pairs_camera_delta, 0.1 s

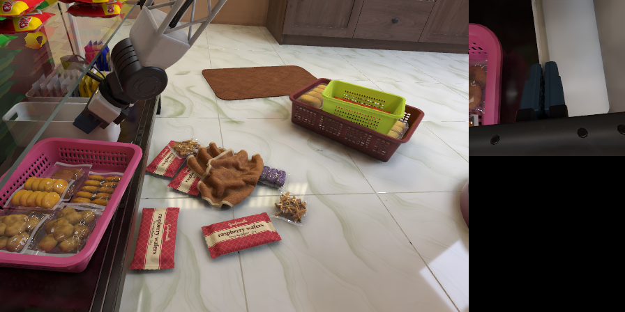R -334 -72 663, -76 54 35, -11 -64 76, 2. Camera 532, 8 -80 -60

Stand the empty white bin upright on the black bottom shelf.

position x=+0 y=+0 z=+0 rotation rx=+0.0 ry=-0.1 rz=+0.1 grip=+34
